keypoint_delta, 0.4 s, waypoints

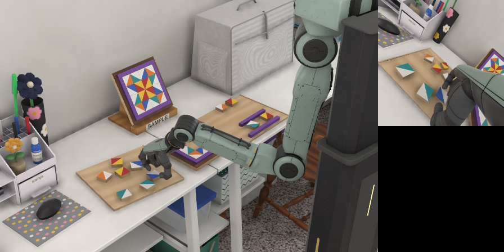R -103 1239 1690, 0 100 1, -74 0 67, 26, tips 22 25 129, 22 88 131, 8 52 90, -13 48 80. Base. Camera 1283, 0 53 85, 100 -1 0

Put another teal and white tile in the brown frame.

R470512470503501495496501501t500500500i500500500m500500500r500500499 B500500500
